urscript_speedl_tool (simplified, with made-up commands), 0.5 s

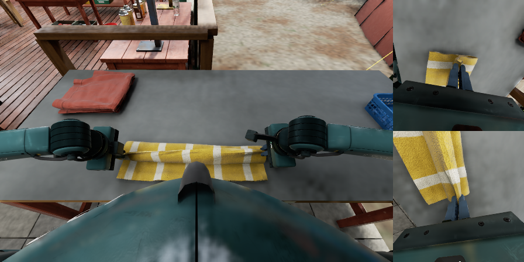R 220 449 266, 2 93 37, -1 -37 93, 5. L -244 454 259, 1 93 36, -1 -36 93, 4. Base. Head 0 52. Camera 1298, 0 79 61, 100 0 0

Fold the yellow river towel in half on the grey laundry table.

right: speedl(in_tool([0.001, -0.015, 0.012, -0.12, 0.01, 0.00]), a=5)
right: rq_move(255)
left: speedl(in_tool([0.001, -0.014, 0.009, -0.10, 0.00, 0.01]), a=5)
left: rq_move(255)
set_base([0.000, 0.000, 0.000])
set_head([0.00, 0.00])
